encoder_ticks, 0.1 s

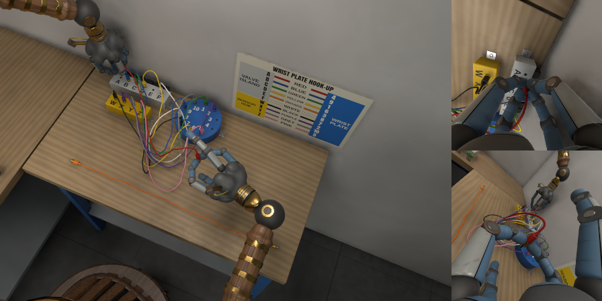R joints 77 22 -86 98 98 -73 13, 605 -48 189, 12 98 -18, 99 -13 0, 7, tips 0 -13 162, 116 -1 177, 0 13 161, -115 0 177. L joints 51 92 -127 82 99 -45 -75, 749 431 101, 13 -7 -99, 22 98 -4, 8, tips 0 12 178, 14 1 179, 0 -15 179, -13 1 179. Torso joints 511. Base. Camera 214 -379 1243, 39 23 -89, 59 -81 5
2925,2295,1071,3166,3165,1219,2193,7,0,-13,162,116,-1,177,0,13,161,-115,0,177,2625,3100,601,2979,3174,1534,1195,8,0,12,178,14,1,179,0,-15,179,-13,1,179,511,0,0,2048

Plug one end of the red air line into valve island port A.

2926,2293,1070,3162,3165,1218,2189,0,0,-5,155,117,0,176,0,0,152,-115,0,177,2631,3077,610,2970,3151,1529,1196,0,0,-2,169,-10,-1,165,0,8,165,11,0,164,514,0,0,2048
